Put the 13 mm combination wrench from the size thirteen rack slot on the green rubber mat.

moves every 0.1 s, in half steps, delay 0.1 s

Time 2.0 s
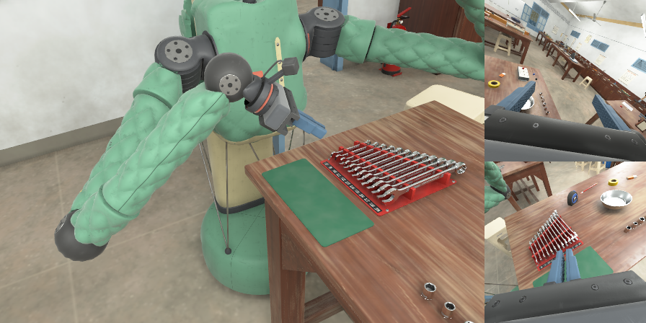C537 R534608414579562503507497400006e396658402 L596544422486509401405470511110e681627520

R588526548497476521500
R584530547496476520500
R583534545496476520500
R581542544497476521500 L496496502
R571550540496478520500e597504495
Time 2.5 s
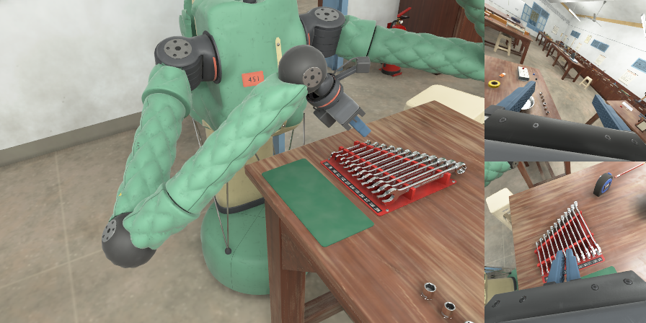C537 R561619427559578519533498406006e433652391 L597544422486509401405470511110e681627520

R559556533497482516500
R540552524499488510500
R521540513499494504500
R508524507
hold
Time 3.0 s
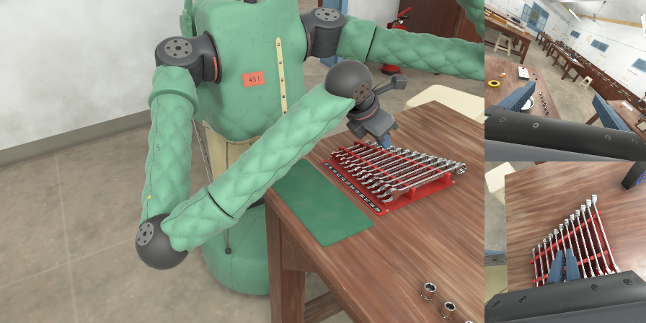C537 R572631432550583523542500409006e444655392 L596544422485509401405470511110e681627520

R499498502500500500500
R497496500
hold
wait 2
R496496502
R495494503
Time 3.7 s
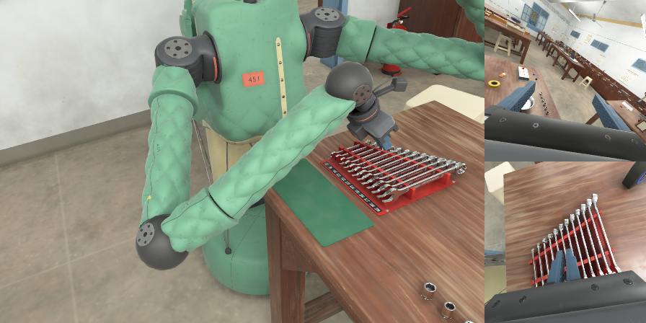C537 R572632433550583523542500409006e444656392 L597544422486509401405470511110e681627520

hold
hold
R497508503
R498522506500498500500
R498532506
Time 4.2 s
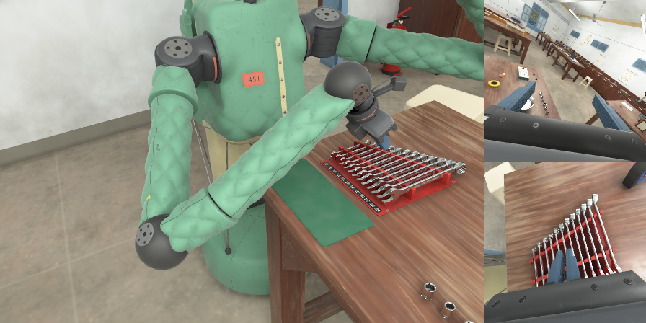C537 R571633433550583523542500409006e444657393 L597544422485509401405470511110e681627520

R500536506
R502530504
R500522503
R499520502
R499516502
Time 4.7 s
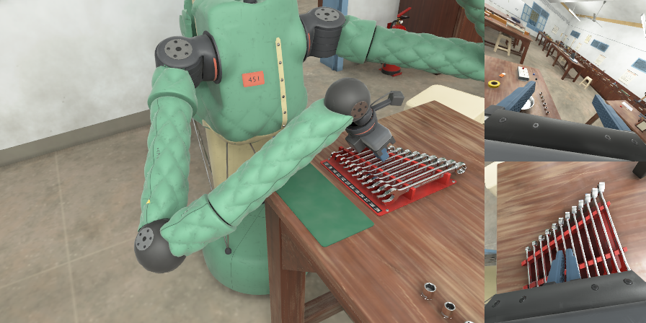C537 R572642434550583524543500410006e441662395 L597544422485509401405470511110e681627520

R499514502
R499512502
R499506502
hold
hold
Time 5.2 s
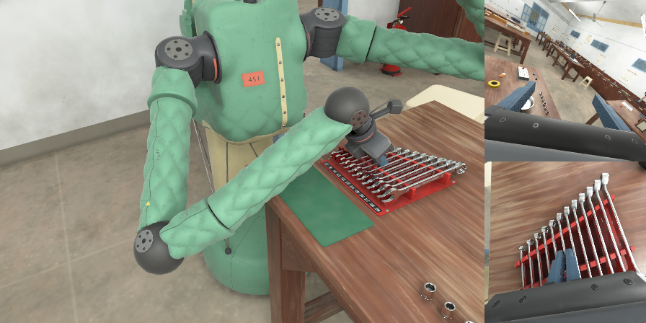C537 R572645434550584524543500410006e441664395 L597544422485509401405470511110e681627520

R499496502500500500494
hold
hold
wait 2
R497490500
R497480500
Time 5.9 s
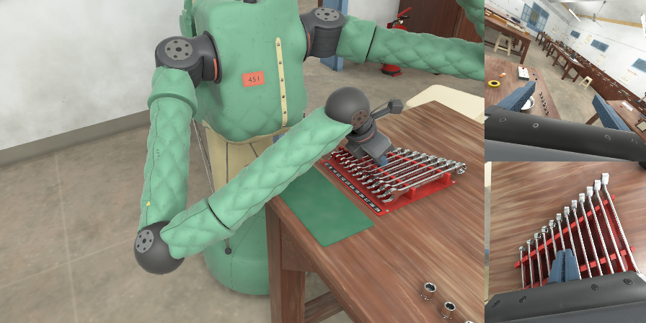C537 R572645434549584524543500410003e441663395 L597544422485509401405470511110e681627520

R499470502
R497464503
R496454502
R497448500
R497454500
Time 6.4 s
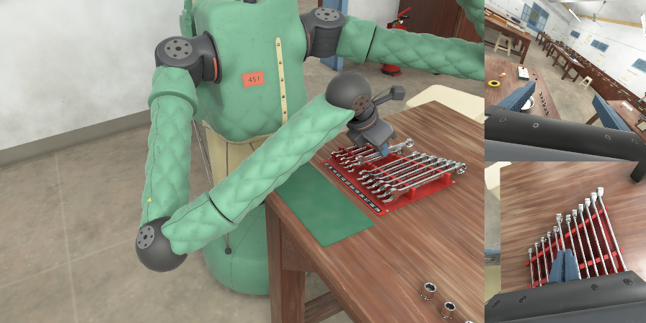C537 R572634434549584524543500410003e444657393 L597544422486509401405470511110e681627520

R497470500
R497484503
hold
hold
R497498500
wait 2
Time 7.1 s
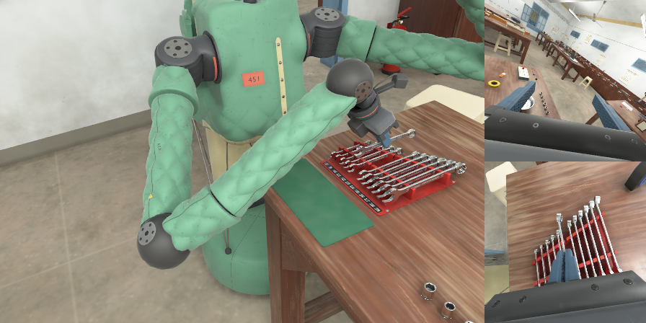C537 R572631434549584524543500410003e445655392 L596544422485509401405470511110e681627520

R493496499501504498500
R487494494504510498500
R476492487507518498500e473520506
R469490484511526496500
R463490481512530495500
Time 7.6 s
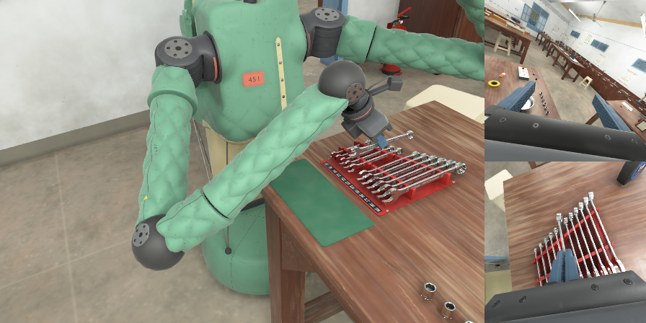C537 R568630432554581522531505405003e440657393 L596544422485509401405470511110e681627520

R459492477514532496500
R459492477514534496500
R459494477514534496500
R460496476514534496500
R460498479514534496500
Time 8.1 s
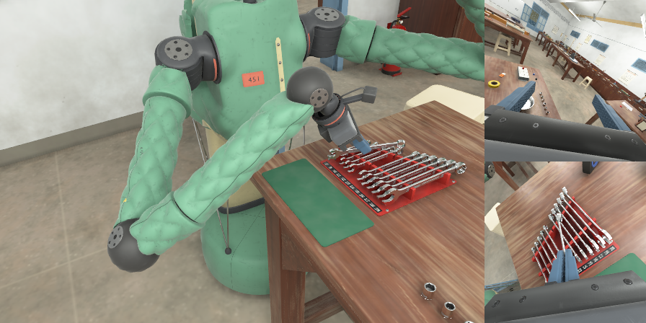C537 R558629426562577514503516401003e427660395 L596544422485509401405470511110e681627520

R460500479514534496500
R459500477514534496500
R460502476514534496500
R460506479514534496500
R462510480514534496500
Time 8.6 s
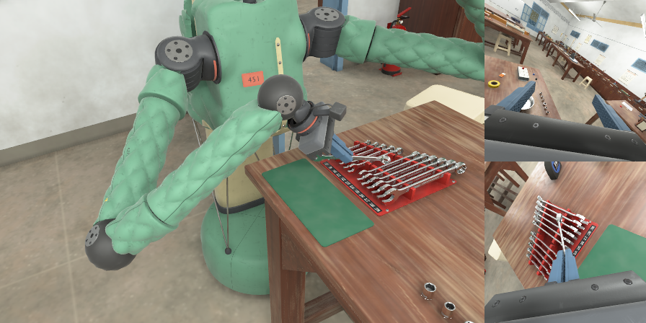C537 R546630419568573502469531410003e410664400 L596544422485509401405470511110e681627520

R463512478514534496500
R465516480514534496500
R466522481514534496500
R469528484514534496500
R473530485514534496500
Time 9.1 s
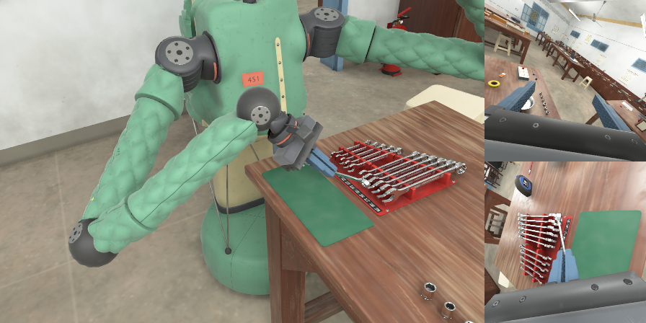C537 R537636413569571489444544430003e398669406 L596544422485509401405470511110e681627520

R479532490514532496500
R485534493511528496500
R491530495507522498500
R496524499506514500500
R497520503
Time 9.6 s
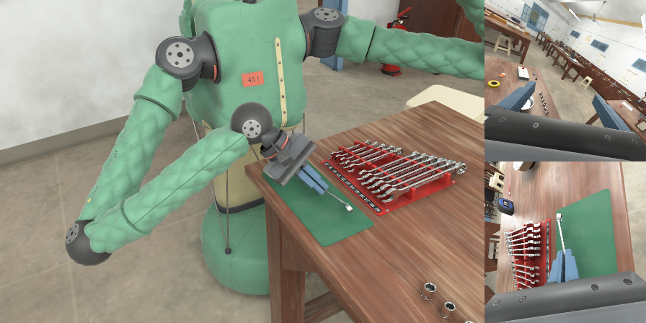C537 R534645411567571480431551450003e393675412 L596544422485509401405470511110e681627520

R499514502
R499506502
hold
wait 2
R499498502500500500514
R499498502500502500507
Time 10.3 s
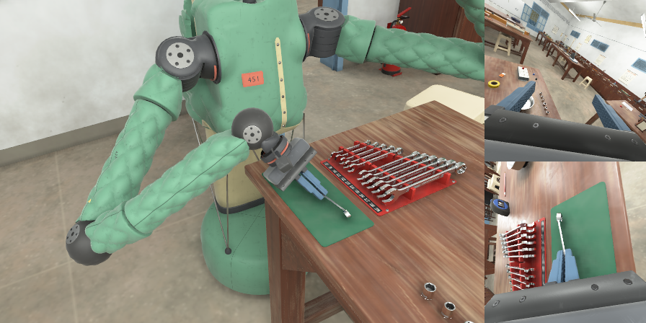C537 R534648411567571480430551450003e392676413 L596544422485509401405470511110e681627520

hold
R499498502498500499500
R494494500
R487490502
R483482504
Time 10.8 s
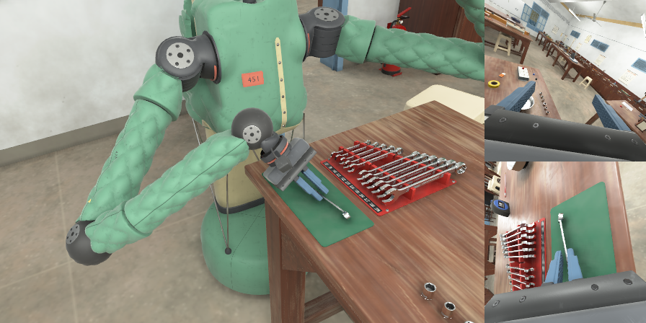C537 R533647411567571479430552450010e391676413 L596544422485509401405470511110e681627520

R478472504
R480474504
R490486502
hold
hold
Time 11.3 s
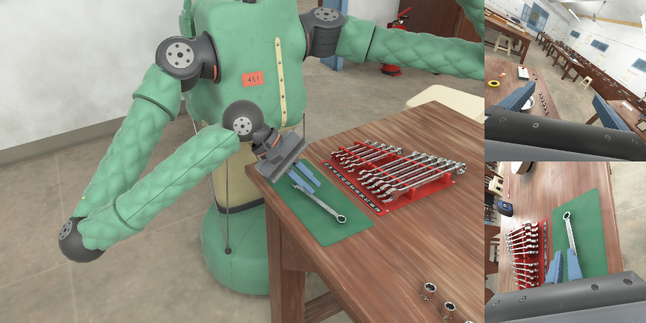C537 R529643411567571479430552450010e389673413 L596544422485509401405470511110e681627520

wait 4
R500498503
hold
hold
hold
R499482502500500500540
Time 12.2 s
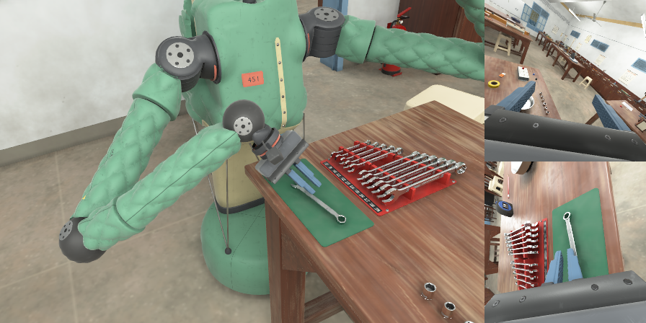C537 R530643411567571479430552450010e389673413 L596544422485509401405470511110e681627520

R496462502500500500540
R493436502500500500540
R488416505500500500532
R481408507
R475410507
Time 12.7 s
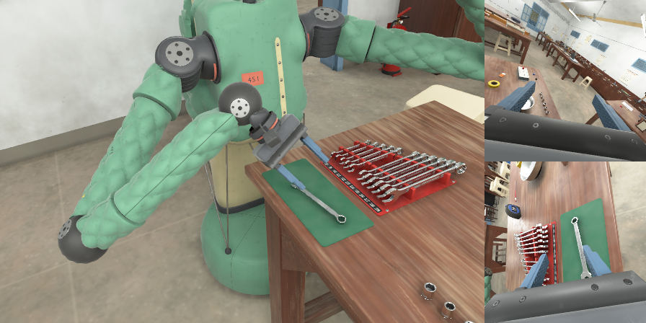C537 R528630412567571479430552450070e393666407 L596544422486509401405470511110e681627520

R478432507
R483456504
R490480502
hold
hold
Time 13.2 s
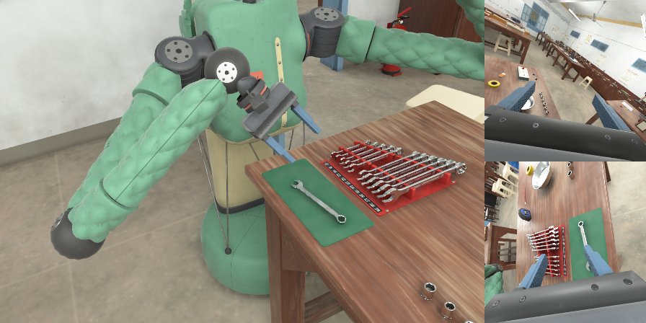C537 R523615413567571479430552450070e394657402 L596544422486509401405470511110e681627520

hold
hold
hold
hold
hold
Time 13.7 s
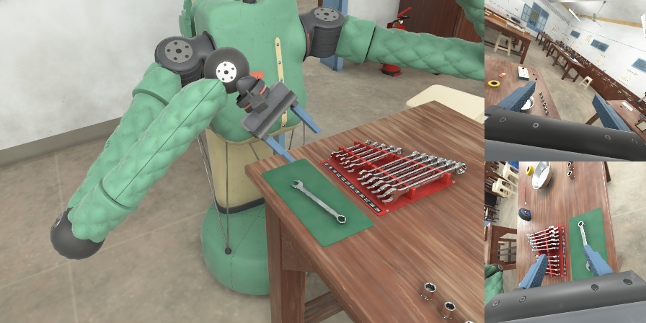C537 R523615413567571479430552450070e394657403 L596544422485509401405470511110e681627520

hold
hold
hold
hold
hold
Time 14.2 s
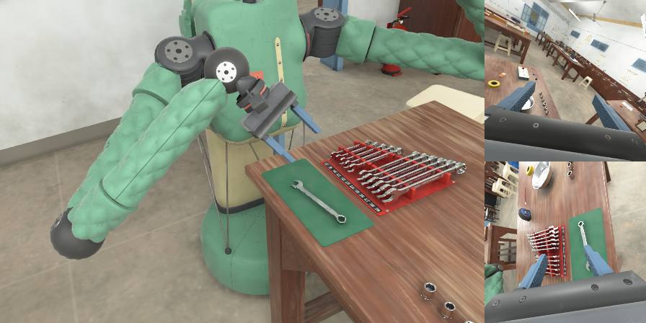C537 R523615413567571479430552450070e394657403 L596544422485509401405470511110e681627520

done
